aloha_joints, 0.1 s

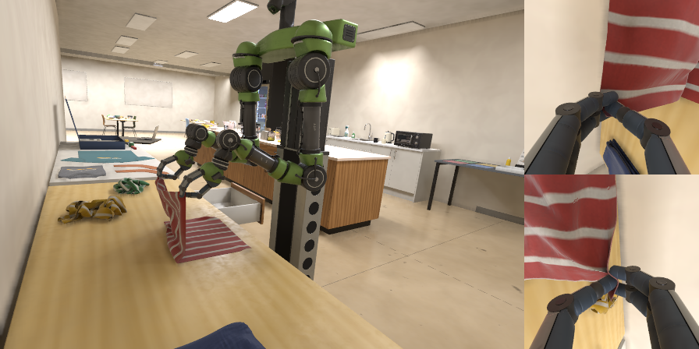R joints -12 -15 131 -3 -99 10, 487 -167 1026, 84 1 -54, 54 1 84, 0, tips 0 -2 141, 12 6 144, -12 5 144. L joints -18 -13 130 -5 -100 16, 490 138 1031, 85 0 -53, -53 1 -85, 0, tips 0 0 143, 12 -1 145, -12 -4 147. Torso joints 719. Base. Camera 784 1032 1309, -54 -81 -21, -84 54 7
[-0.308, -0.233, 2.278, -0.093, -1.748, 0.271, 0.00, 0.000, 0.000, 0.143, 0.012, -0.001, 0.145, -0.012, -0.004, 0.147, -0.202, -0.262, 2.292, -0.060, -1.736, 0.176, 0.00, 0.000, -0.002, 0.141, 0.012, 0.006, 0.144, -0.012, 0.005, 0.144, 0.719, 0.000, 0.000, 0.000]

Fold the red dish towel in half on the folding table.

[-0.279, -0.136, 2.221, -0.081, -1.796, 0.242, 0.00, 0.000, -0.023, 0.128, 0.012, 0.016, 0.135, -0.012, 0.020, 0.134, -0.177, -0.180, 2.261, -0.057, -1.791, 0.167, 0.00, 0.000, 0.014, 0.131, 0.012, -0.009, 0.137, -0.012, -0.010, 0.137, 0.719, 0.000, 0.000, 0.000]
